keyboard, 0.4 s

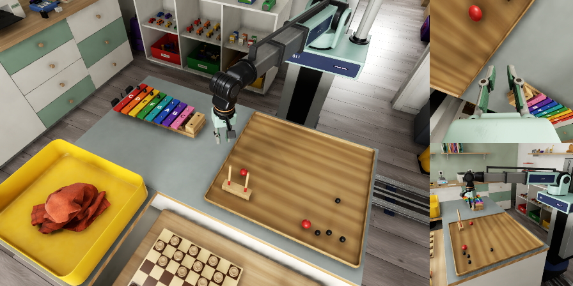R 28 705 621, -1 100 1, -97 0 -25, 24. Camera 812, 0 76 65, 100 0 0

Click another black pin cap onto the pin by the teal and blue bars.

> d64 f1 s69 q10
